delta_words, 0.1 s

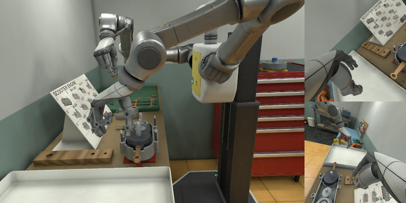R -161 137 848, 24 97 -9, -37 1 -93, 0, tips 17 40 134, 18 60 136, 7 49 68, -11 46 61. L -111 241 519, 0 100 -1, 97 0 -25, 58, tips 13 -14 134, 26 -88 135, 7 -88 135, -11 -44 71. Base. Camera 1243, -1 30 96, 100 4 0

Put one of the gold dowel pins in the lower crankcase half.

R right 18 down 34 near 34 tipnear 1 ccw 6t501512497i502488496m500500500 L right 0 open 1t500500500i500500500m500499500r500500500 B500500500
